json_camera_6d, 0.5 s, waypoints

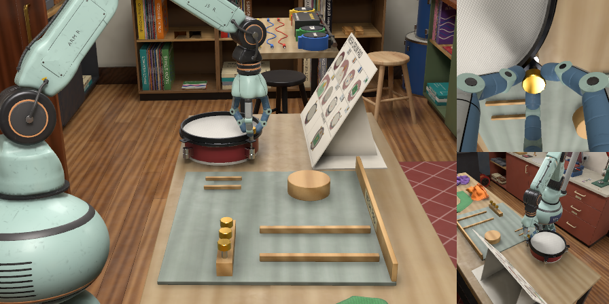R 58 -60 1687, 4 93 37, 80 19 -56, 21, tips 0 -18 146, 18 8 146, -16 9 147. Base. Camera 1538, -3 -92 -38
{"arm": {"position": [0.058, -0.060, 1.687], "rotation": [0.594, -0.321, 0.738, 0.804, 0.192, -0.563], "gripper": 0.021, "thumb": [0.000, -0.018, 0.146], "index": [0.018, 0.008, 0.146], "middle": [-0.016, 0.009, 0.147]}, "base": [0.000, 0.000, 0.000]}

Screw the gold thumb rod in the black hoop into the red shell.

{"arm": {"position": [0.057, -0.060, 1.685], "rotation": [0.995, -0.009, -0.098, -0.087, 0.379, -0.921], "gripper": 0.006, "thumb": [0.000, -0.007, 0.140], "index": [0.001, 0.001, 0.138], "middle": [0.000, 0.000, 0.138]}, "base": [0.000, 0.000, 0.000]}
